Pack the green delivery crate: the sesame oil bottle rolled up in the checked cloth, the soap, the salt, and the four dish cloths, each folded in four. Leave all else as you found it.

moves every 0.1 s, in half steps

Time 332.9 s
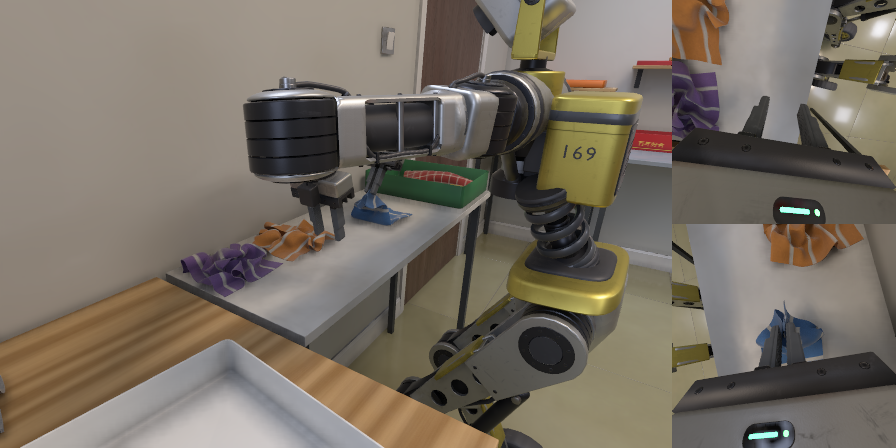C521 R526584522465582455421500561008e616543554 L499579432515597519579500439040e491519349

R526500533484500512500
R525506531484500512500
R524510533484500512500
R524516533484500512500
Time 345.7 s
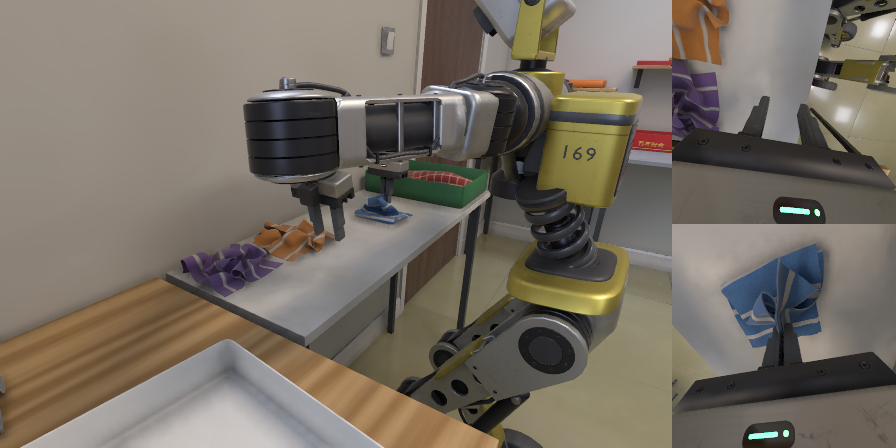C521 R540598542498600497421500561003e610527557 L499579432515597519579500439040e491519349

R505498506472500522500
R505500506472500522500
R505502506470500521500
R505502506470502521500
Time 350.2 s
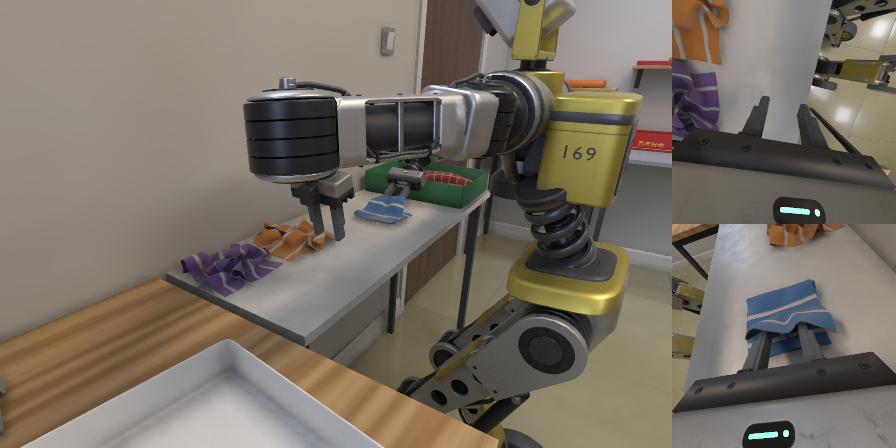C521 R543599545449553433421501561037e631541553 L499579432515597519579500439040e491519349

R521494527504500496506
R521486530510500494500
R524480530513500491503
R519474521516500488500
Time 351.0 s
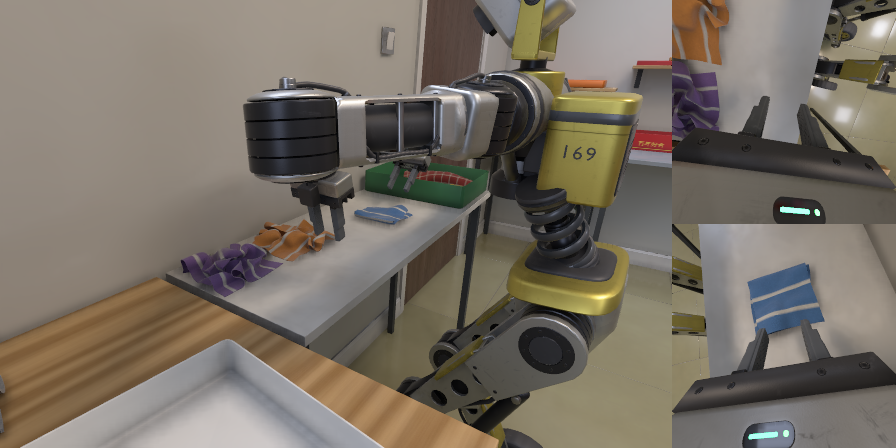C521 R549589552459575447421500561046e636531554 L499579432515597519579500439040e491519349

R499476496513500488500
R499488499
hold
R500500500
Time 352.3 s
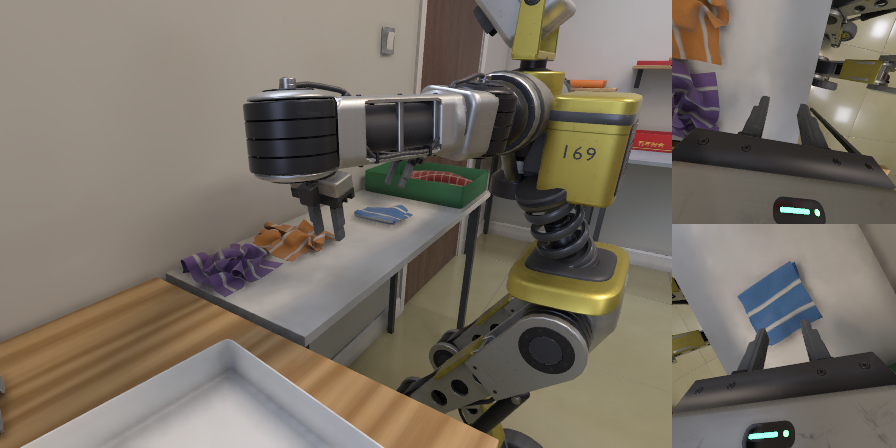C521 R545586546463589472441501581046e636527555 L499579432515597519579500439040e491519349

R484498479511532485500e477486507
R484500479508532485500e471492507
R486498481508534485500e468494507
R487502479506534486500
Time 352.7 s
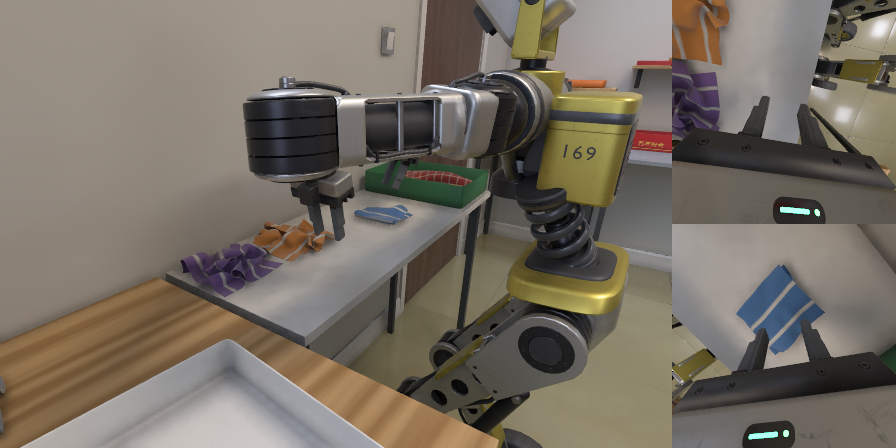C521 R542585542468594486462501593046e631525556 L499579432515597519579500439040e491519349

R486500481506532486500
R486500481504530486500
R486500481502530487500
R487504479501532489500
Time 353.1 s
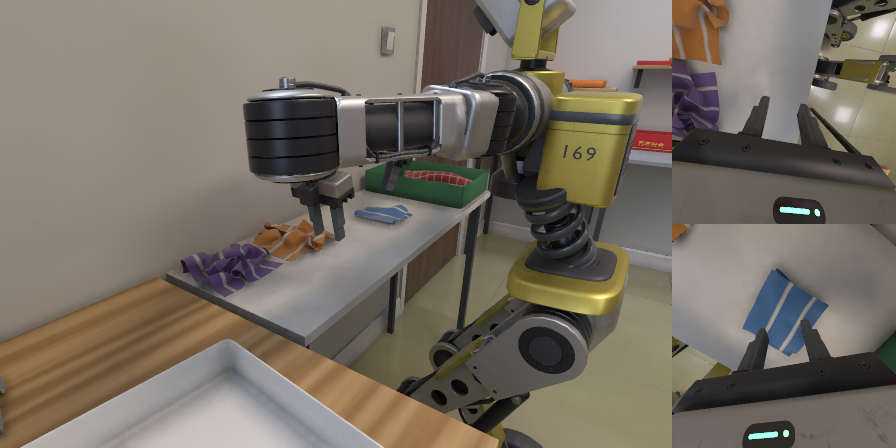C521 R539585538475597496484500599046e622525557 L499579432515597519579500439040e491519349

R488506481501532489500
R487508482499532487500
R485510484499532487500
R486514481499534487500
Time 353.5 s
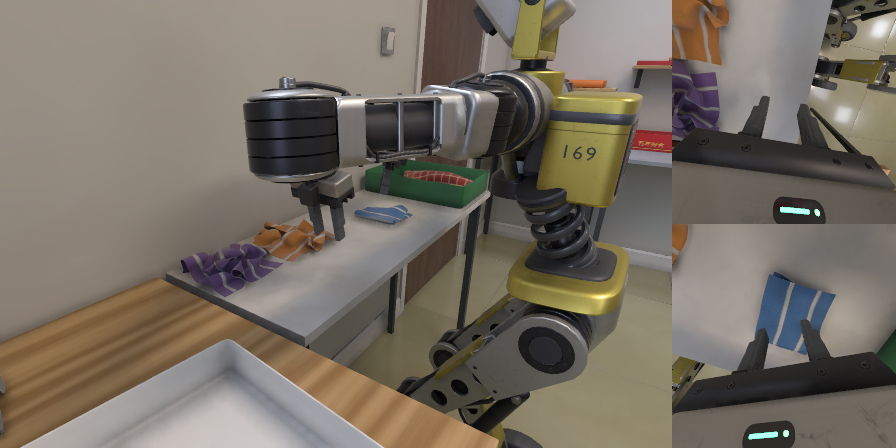C521 R536587534484599501508501600046e612526557 L499579432515597519579500439040e491519349

R488516481498534489500
R487520482498534489500
R487522482497536487500
R487522482495536488500
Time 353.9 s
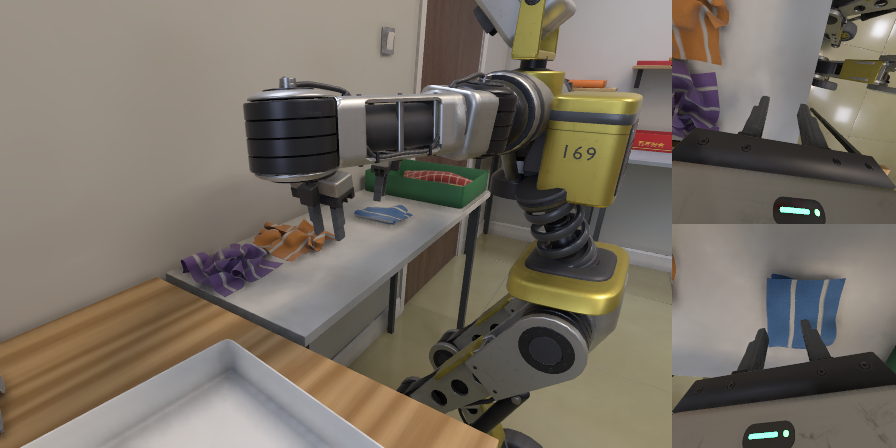C521 R533591530493600502534500594046e603528555 L499579432515597519579500439040e491519349

R487520485496536490500
R489518488496530493500
R492514491496522496500
R496508496
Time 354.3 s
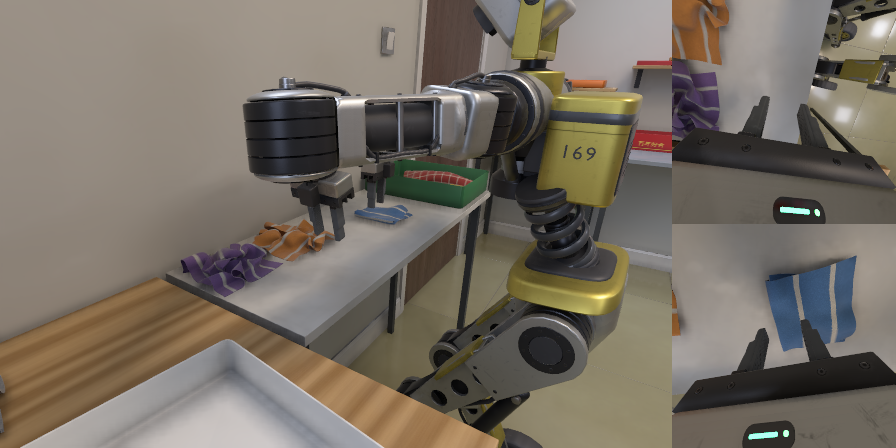C521 R531595527500600500554501584046e597531554 L499579432515597519579500439040e491519349

hold
R500500500500500500500
hold
R500500500
R500506500
R500512500
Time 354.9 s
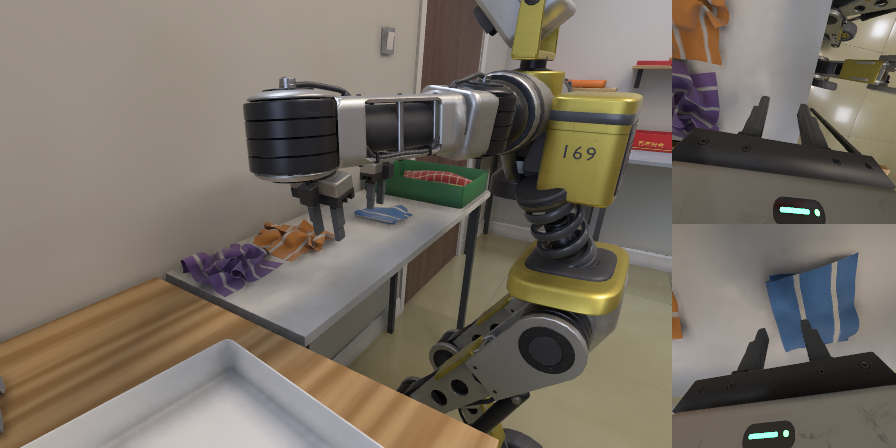C521 R530596527500600499555501583046e597531554 L499579432515597519579500439040e491519349

R500520500501500499500e496502498
R501526499e492504497
R500528500
R503528500
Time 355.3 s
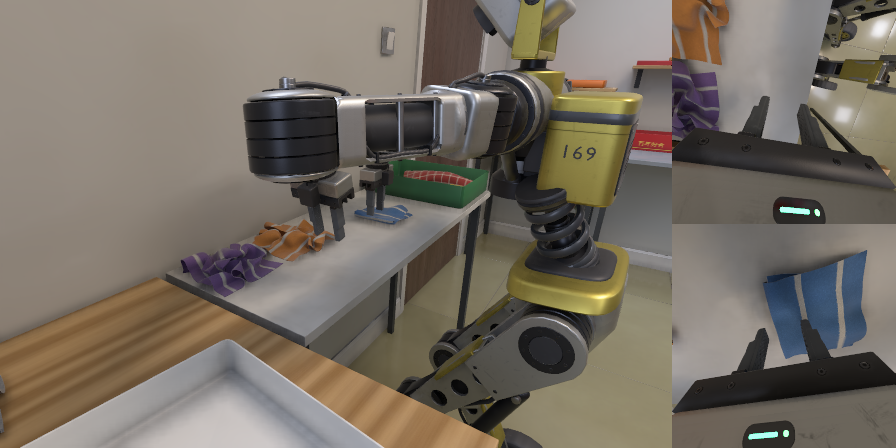C521 R531601527500600500555500583046e596532553 L499579432515597519579500439040e491519349

R500522500
R500516500
R500510500
hold
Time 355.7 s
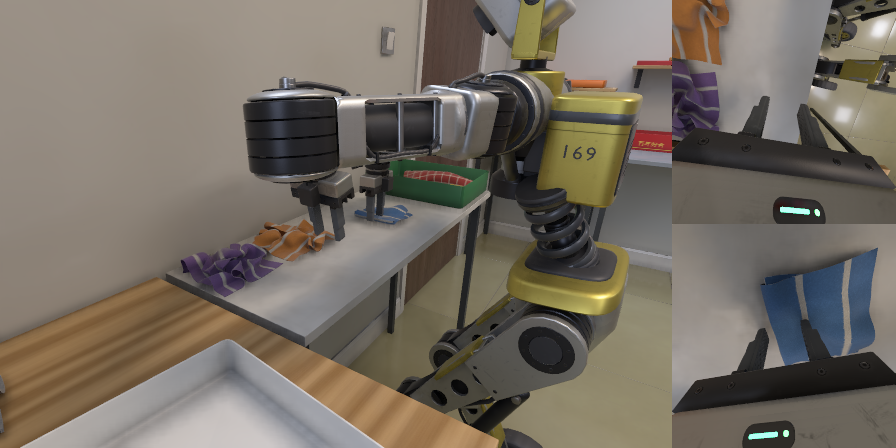C521 R531605527500600500555500583046e596534553 L499579432515597519579500439040e491519349

R500500500
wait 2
R500502500
R500504500
hold
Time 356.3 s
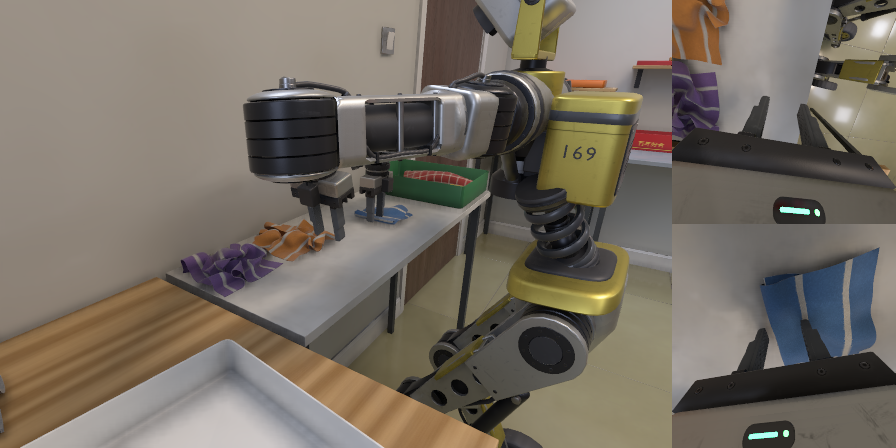C521 R531605527500600500555500583046e596534553 L499579432515597519579500439040e491519349

R500502500
R500504500
R500506500500500500494
R501506501
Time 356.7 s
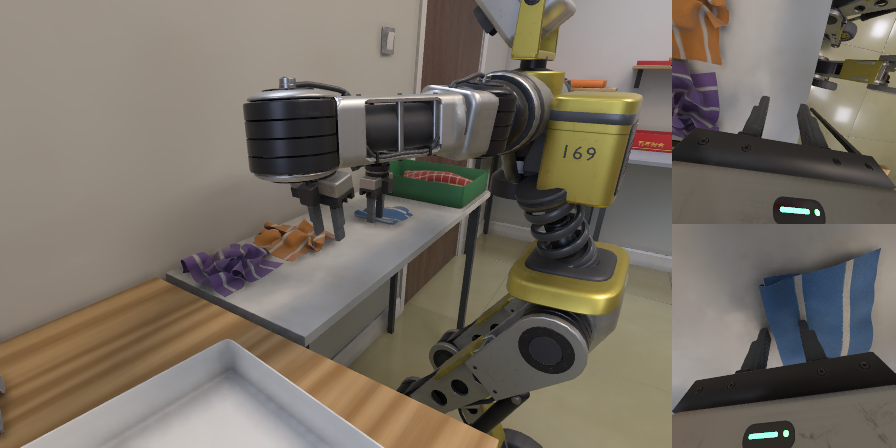C521 R531606527500600500555500583040e596535553 L499579432515597519579500439040e491519349

R503506503500500500495
R504508504
R504508504500500500490
R504508507499500499490
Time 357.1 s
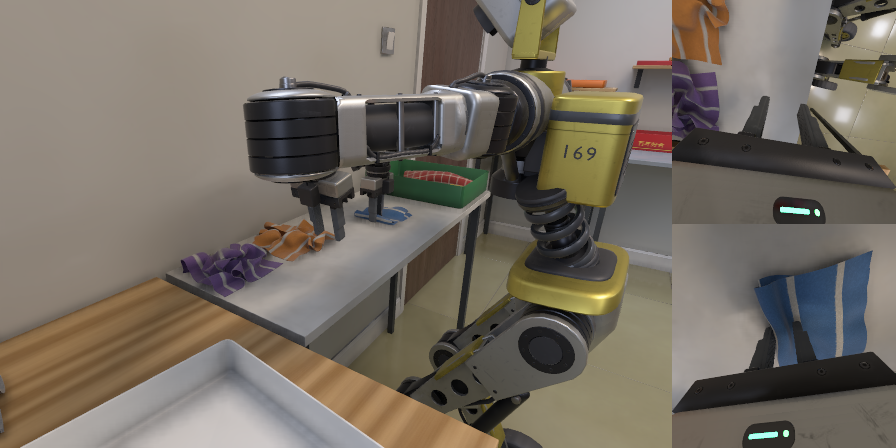C521 R531606528500600500555500584024e597535553 L500579432515597519579500439040e491519349

R505506506499500499497
R505506506
R505506506500500500493
R505506506
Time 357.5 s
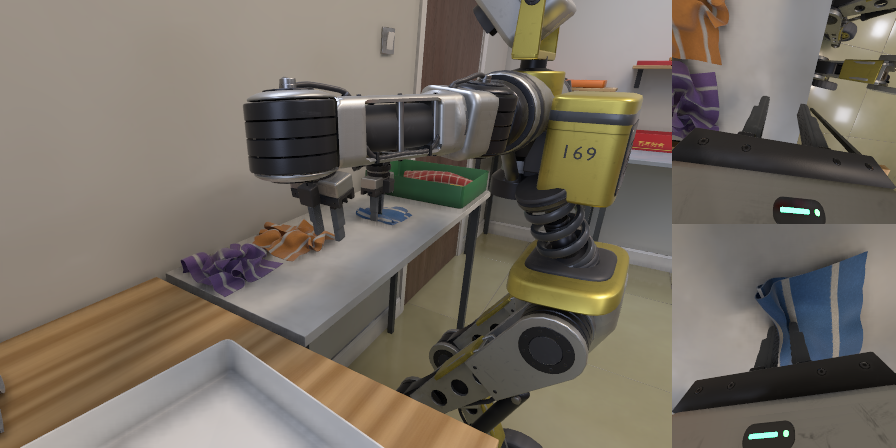C521 R532606529500600500555500583016e597535553 L499579432515597519579500439040e491519349

R505506506500500500494
R505506506
R505506506500500500495
R505506506
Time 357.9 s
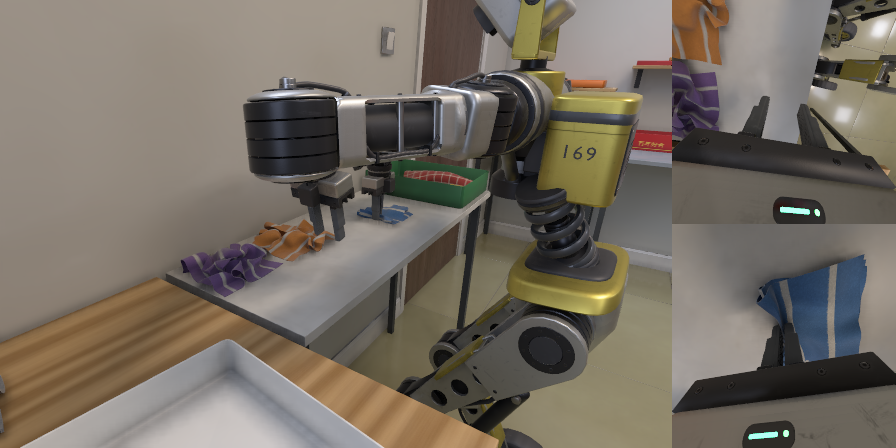C521 R532606530500600500555500584004e598534553 L499579432515597519579500439040e491519349

R507506507
R507508507
R505508506
hold
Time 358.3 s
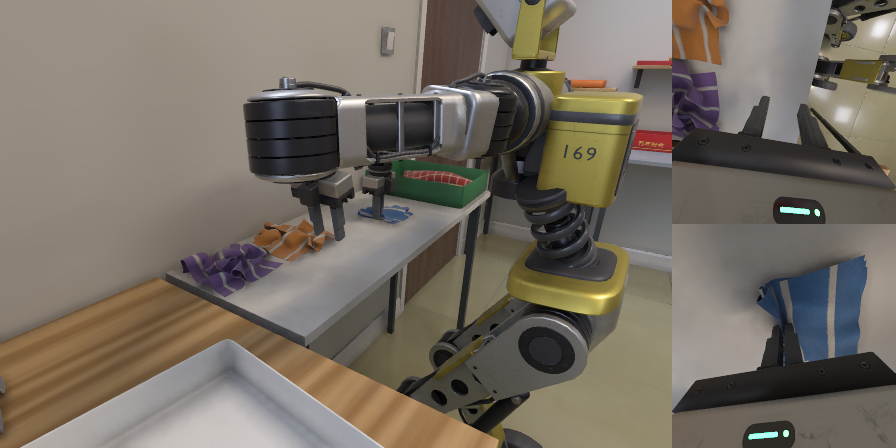C521 R533606531499600500555500583004e599534554 L499579432515597519579500439040e491519349

R504506504
hold
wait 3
R501500501
R504496502502502496500
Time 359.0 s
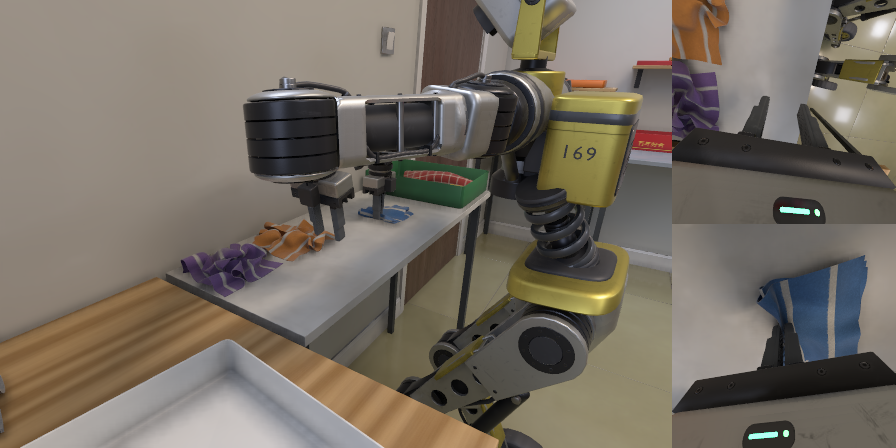C521 R533606531500600500555500583004e599534554 L499579432515597519579500439040e491519349

R505488503
R504478504503500497500
R504470507506500498500
R504468507507500496500
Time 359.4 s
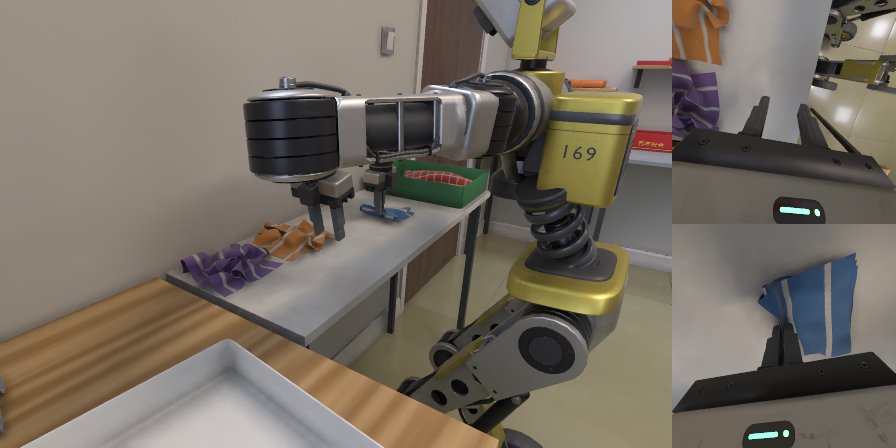C521 R534602532502600503556497583003e599532554 L499579432515597519579500439040e491519349

R507466507506500495500
R508462509506498495500
R510458515509494495500
R512454519510490494500
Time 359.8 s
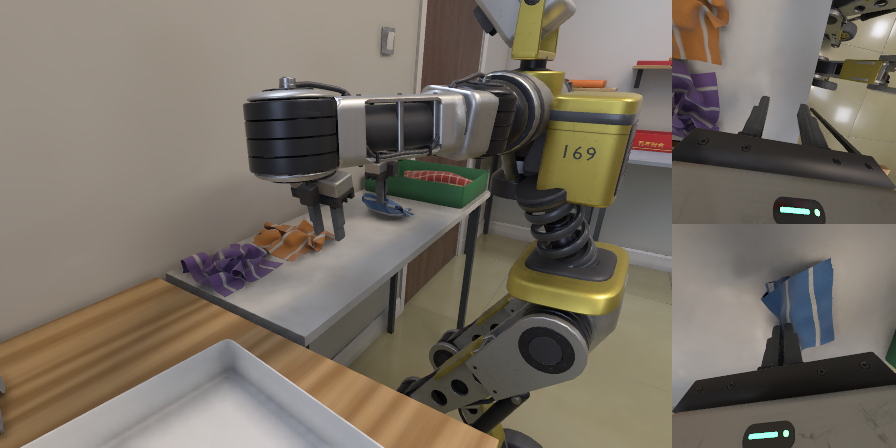C521 R536594534506600508554490584003e599528555 L499579432515597519579500439040e491519349

R513454521512488492500
R513454521510488494500
R513456521509484495500
R512458519507480496500
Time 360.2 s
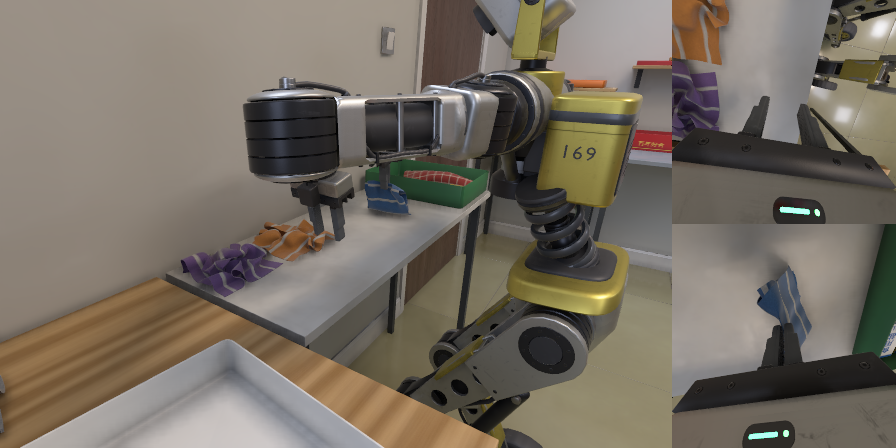C521 R538584539509598516545482588003e601523555 L499579432515597519579500439040e491519349

R509460516506476498500
R506462516506472498500
R507462517506466498500
R507464517504464499500
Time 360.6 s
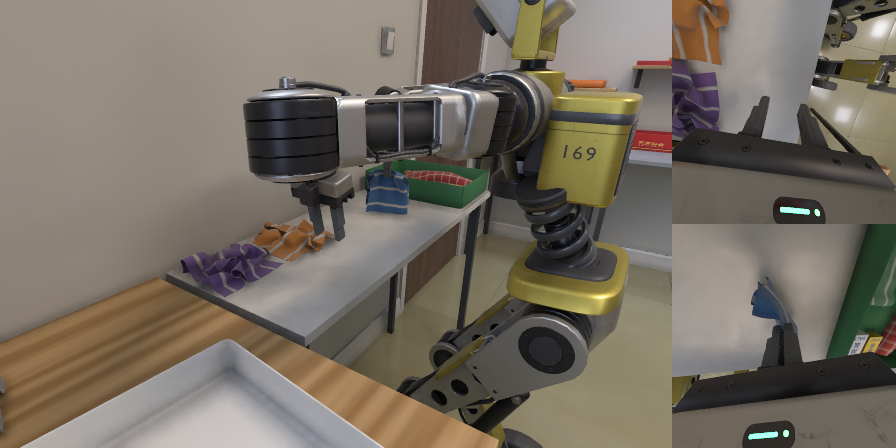C521 R540576542506597522525477594003e604519556 L499579432515597519579500439040e491519349

R506466519504466499500
R506470519503468497500
R507472520501468499500
R511474522501468501500
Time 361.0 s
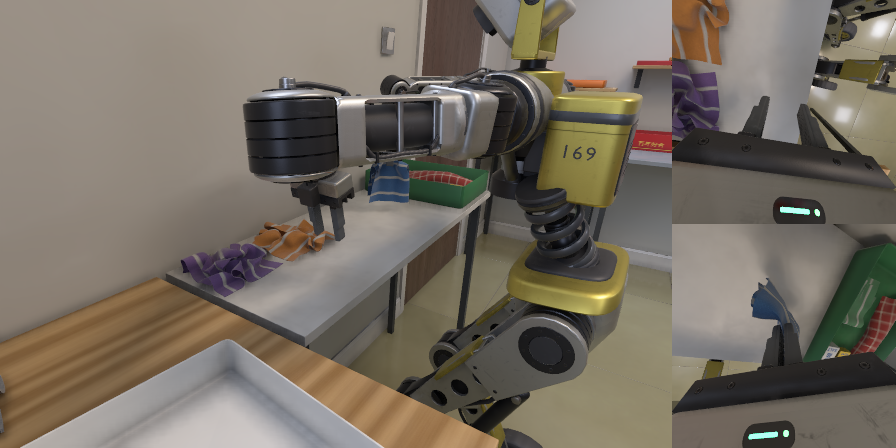C521 R542569546501597525501475597003e609516557 L499579432515597519579500439040e491519349

R511474525501470501500
R511476528503470500500
R511478528503468500500e535488501
R514480531503468500500
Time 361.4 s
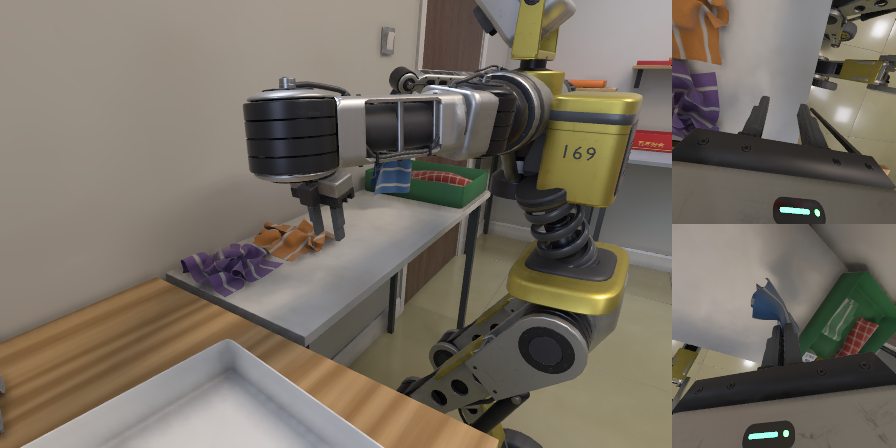C521 R544564551496596526482473595003e617514557 L499579432515597519579500439040e491519349

R514482533503470500500
R514484533501470501500
R515484535501470501500
R516488536503470500500
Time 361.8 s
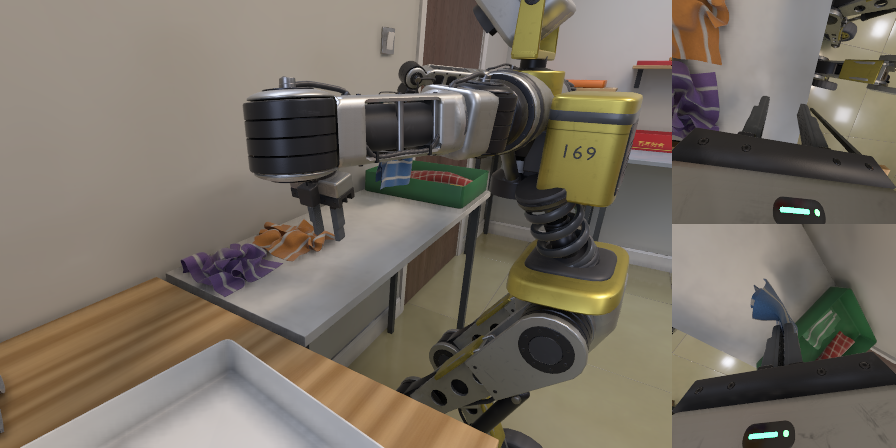C521 R547560559488596526458472586003e625514557 L499579432515597519579500439040e491519349

R516490539503470500500
R517490541501468501500
R519492542503468503500
R520494544503470503500
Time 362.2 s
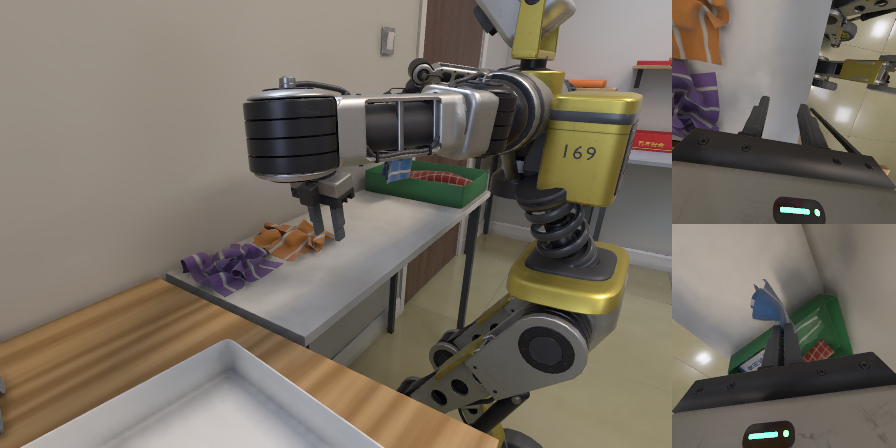C521 R551558568481595524440470574003e633515556 L499579432515597519579500439040e491519349

R516496536503476500500
R511498528503482500500
R505498514501490501500
hold
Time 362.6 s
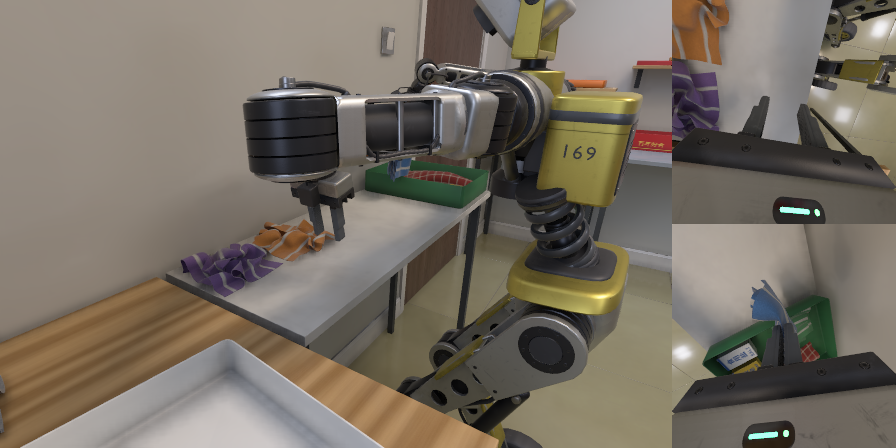C521 R554557574477595522431468565003e637516555 L499579432515597519579500439040e491519349

hold
hold
hold
hold
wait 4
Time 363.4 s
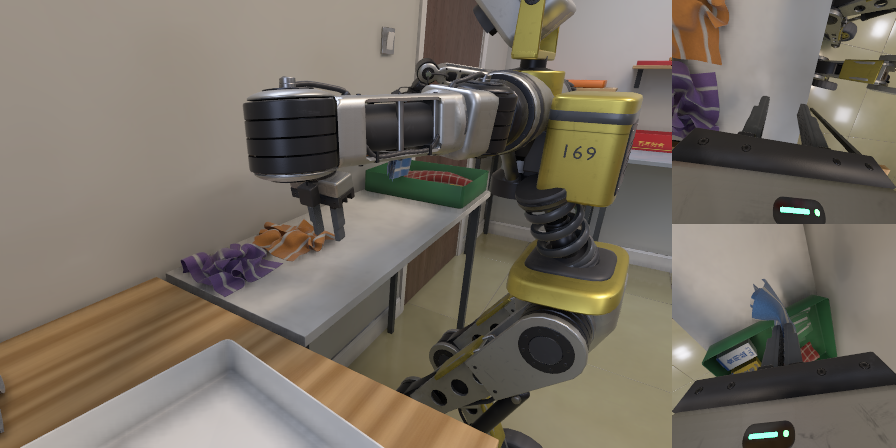C521 R554557574477595522431468565003e637516555 L499579432515597519579500439040e491519349

R506500510500498500500
R513498523500496500500
R519496537501494501500
R523496547501494501500
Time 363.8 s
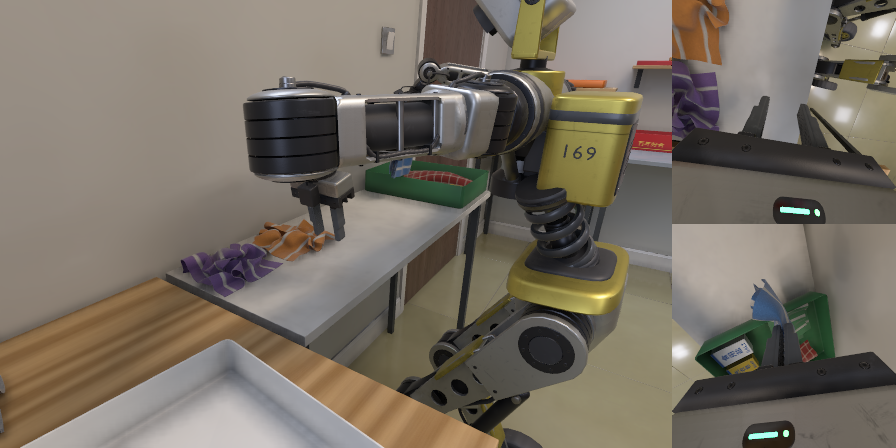C521 R556557578476595522429468563003e639516554 L499579432515597519579500439040e491519349

R525496552501494501500
R524498554501494501500
R522500555503492503500
R522504555503492503500
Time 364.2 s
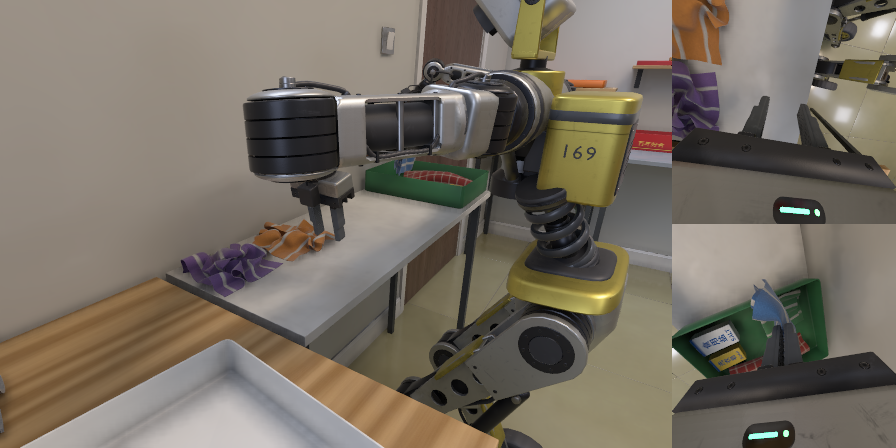C521 R561556589474594521426466559003e642517553 L499579432515597519579500439040e491519349

R523510559503494503500
R522516561503494503500
R514520549503494503500
R505524536503496503500
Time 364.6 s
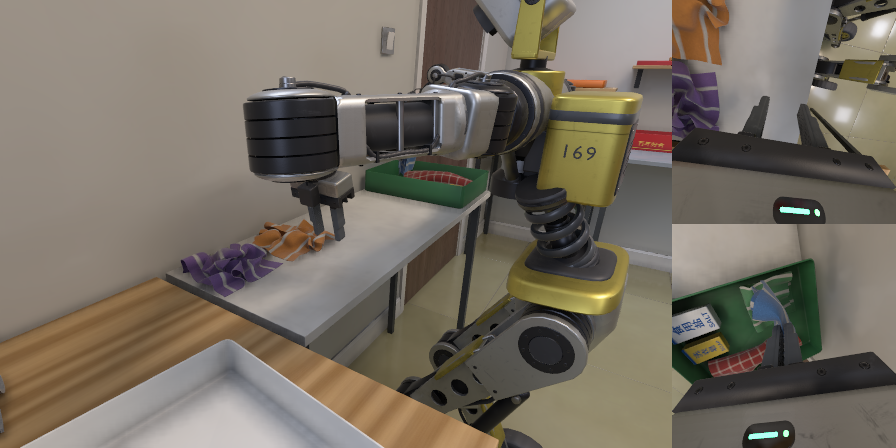C521 R565559601471593521425464555003e643518553 L499579432515597519579500439040e491519349

R494530524504498504500
R489538515504500507500
R488544511505500509500
R490546509508500509500
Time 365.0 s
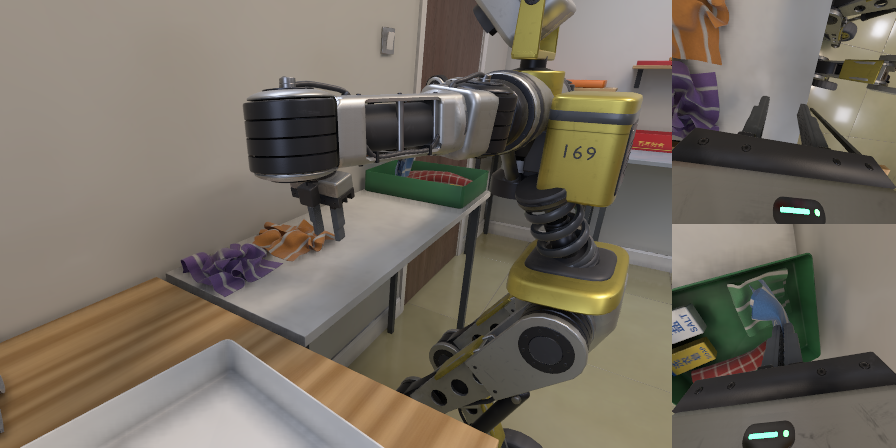C521 R564566605467591523426460553003e643520553 L499579432515597519579500439040e491519349

R494544505507500507500
R500538500505500506500
R506532495504500504500
R510530491502500506500
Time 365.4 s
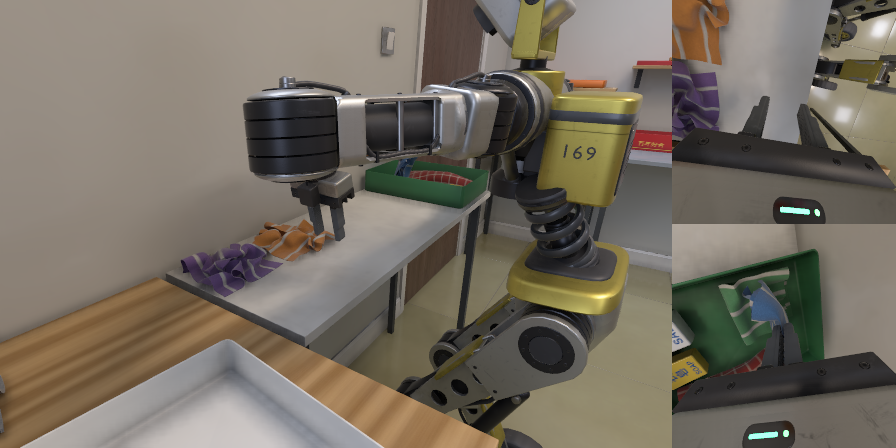C521 R563576606462588528428453551003e645522552 L499579432515597519579500439040e491519349

R515528490
R518526490503500503500
R518524487
R521524484501500501500
